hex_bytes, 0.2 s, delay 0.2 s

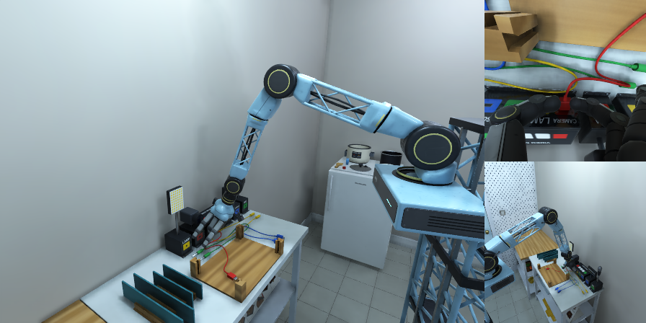R -122 667 1108, -34 93 15, -50 -4 -86, 14, tips 0 -20 157, 30 124 158, 0 18 160, -30 126 155. Camera 710, 0 28 96, 100 -1 0

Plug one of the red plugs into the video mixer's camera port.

800800800800800800E45800800800800800800800822805800800800
